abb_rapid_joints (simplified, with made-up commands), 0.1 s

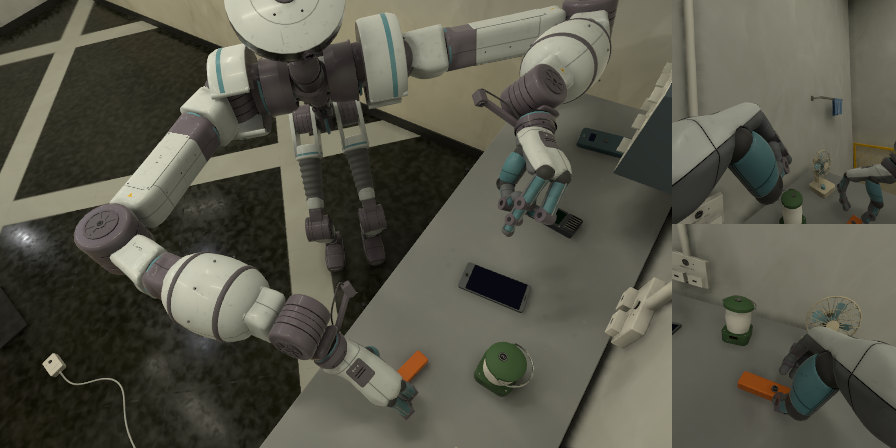R joints 129 32 -93 93 -96 47 -144, 826 76 58, -10 25 -96, 83 56 6, 35, tips 22 33 152, 30 87 154, 6 91 154. L joints 83 92 -28 135 49 -37 86, 670 309 304, 60 -49 -63, -79 -21 -58, 0, tips 30 -54 100, 26 -60 154, 8 -54 93. Torso joints 287. Camera 990 74 875, -56 -7 -83, 11 98 -16
T_ROB_R: MoveAbsJ [129.4,31.7,-93.0,93.4,-95.8,46.6,-144.1], v10, fine, tool0;
T_ROB_R: g_MoveTo 35.1;
T_ROB_R: Set_thumb [21.9,33.1,151.9];
T_ROB_R: Set_index [29.7,86.6,153.7];
T_ROB_R: Set_middle [5.8,90.6,153.8];
T_ROB_L: MoveAbsJ [82.6,91.7,-28.1,134.7,48.6,-36.6,85.9], v10, fine, tool0;
T_ROB_L: g_MoveTo 0.0;
T_ROB_L: Set_thumb [30.1,-54.0,100.0];
T_ROB_L: Set_index [26.1,-59.6,153.6];
T_ROB_L: Set_middle [8.2,-54.2,92.8];
Set_torso [286.5];

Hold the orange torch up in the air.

T_ROB_R: MoveAbsJ [129.2,31.5,-93.4,93.5,-97.0,46.3,-143.6], v40, fine, tool0;
T_ROB_R: g_MoveTo 40.1;
T_ROB_R: Set_thumb [20.9,25.1,153.9];
T_ROB_R: Set_index [29.7,91.7,154.7];
T_ROB_R: Set_middle [5.8,91.6,154.8];
T_ROB_L: Set_thumb [30.1,-54.4,100.0];
T_ROB_L: Set_index [26.0,-58.6,153.7];
T_ROB_L: Set_middle [8.2,-54.1,92.7];
